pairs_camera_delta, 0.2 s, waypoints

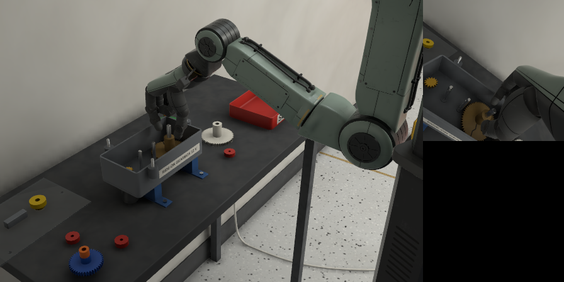R -98 -30 1199, 0 85 53, -80 -31 51, 21, tips 20 28 149, 20 84 150, 8 52 89, -13 48 80. Camera 1528, 0 -85 -53

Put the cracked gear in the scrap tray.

position x=+1 y=+15 z=+10 rotation rx=-0.2 ry=-0.1 rz=+0.0 grip=-4 thumb thumb_x=-1 thumb_y=+4 thumb_z=+0 index index_x=+0 index_y=-5 index_z=+0 middle middle_x=+0 middle_y=+0 middle_z=+0 ring ring_x=+0 ring_y=+0 ring_z=+0
